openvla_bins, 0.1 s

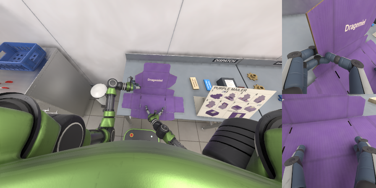R 120 126 840, 19 -55 82, 98 15 -13, 126, tips 0 -74 146, 12 74 147, -12 74 147. L -21 -88 827, 61 -25 75, 74 53 -42, 0, tips 0 -1 127, 12 -15 135, -12 -4 127. Base. Camera 829, 0 -45 -90

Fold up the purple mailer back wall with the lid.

128 128 128 128 128 128 234 128 127 128 128 128 128 128 127 127 128 128 128 128 128 128 0 128 131 130 128 124 130 128 126 128 128 128 128
